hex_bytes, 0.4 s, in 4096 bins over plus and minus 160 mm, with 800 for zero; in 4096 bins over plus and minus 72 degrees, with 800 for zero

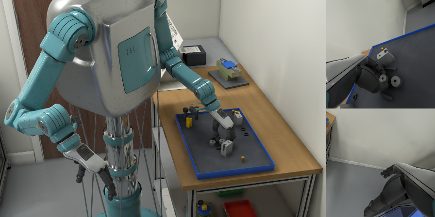R -196 795 892, 0 100 0, 86 0 -51, 96, tips 15 -12 123, 21 106 124, 4 106 125. L 230 1002 1396, 0 100 0, -82 0 57, 19, tips 15 -29 124, 24 -63 126, 7 -63 125. Base. Camera 1888, 0 52 85, 100 1 0

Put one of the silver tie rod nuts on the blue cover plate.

8008008008008008000008008008008008008008008008005F675668480980A7C7F568028027FA800800800800800800800800800
